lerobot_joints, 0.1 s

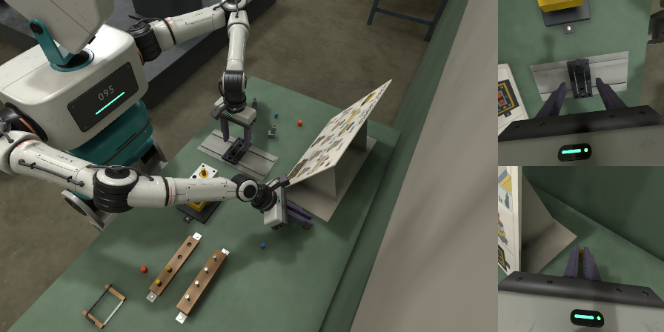R joints 87 -7 -119 46 -108 26 47, 713 115 39, 64 37 -67, 50 -87 0, 11. L joints 103 60 -110 123 -89 79 -28, 374 251 63, 0 0 -100, -100 0 0, 74. Torso joints 371. Base. Camera 781 -351 882, -31 52 -80, 86 52 1
{"right_j1.pos": 87.1, "right_j2.pos": -7.3, "right_j3.pos": -119.0, "right_j4.pos": 46.1, "right_j5.pos": -107.5, "right_j6.pos": 26.1, "right_j7.pos": 47.3, "right_grip.pos": 9, "left_j1.pos": 103.3, "left_j2.pos": 60.2, "left_j3.pos": -110.3, "left_j4.pos": 123.3, "left_j5.pos": -89.3, "left_j6.pos": 79.2, "left_j7.pos": -27.9, "left_grip.pos": 58, "t1.pos": 371.0, "forward.pos": 0.0, "left.pos": 0.0, "turn_left.pos": 0.0}

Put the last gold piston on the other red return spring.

{"right_j1.pos": 88.8, "right_j2.pos": -6.5, "right_j3.pos": -118.6, "right_j4.pos": 48.3, "right_j5.pos": -107.6, "right_j6.pos": 27.1, "right_j7.pos": 48.0, "right_grip.pos": 0, "left_j1.pos": 103.3, "left_j2.pos": 60.3, "left_j3.pos": -110.3, "left_j4.pos": 123.4, "left_j5.pos": -89.4, "left_j6.pos": 79.2, "left_j7.pos": -27.9, "left_grip.pos": 58, "t1.pos": 371.1, "forward.pos": -0.2, "left.pos": 0.0, "turn_left.pos": 0.0}
